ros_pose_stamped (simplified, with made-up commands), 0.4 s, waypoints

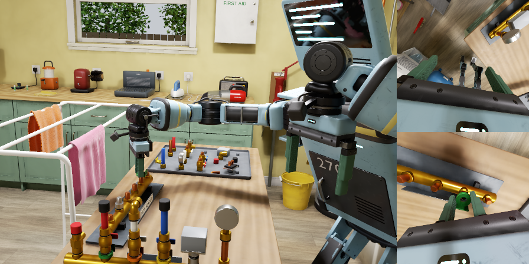R 567 -494 99, 0 0 -100, -15 -99 0, 33. L 487 209 323, 0 0 -100, 0 -100 0, 110. Base. Camera 984 629 556, -49 -84 -25, -87 50 4
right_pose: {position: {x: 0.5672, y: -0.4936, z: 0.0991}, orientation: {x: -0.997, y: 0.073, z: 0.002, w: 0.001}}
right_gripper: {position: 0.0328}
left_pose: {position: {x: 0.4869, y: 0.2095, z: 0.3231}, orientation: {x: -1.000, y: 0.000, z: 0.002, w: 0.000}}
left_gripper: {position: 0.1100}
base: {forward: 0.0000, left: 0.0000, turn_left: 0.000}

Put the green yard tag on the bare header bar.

right_pose: {position: {x: 0.5664, y: -0.4939, z: 0.0824}, orientation: {x: -0.997, y: 0.073, z: 0.001, w: 0.001}}
right_gripper: {position: 0.0218}
base: {forward: -0.0001, left: -0.0001, turn_left: 0.000}
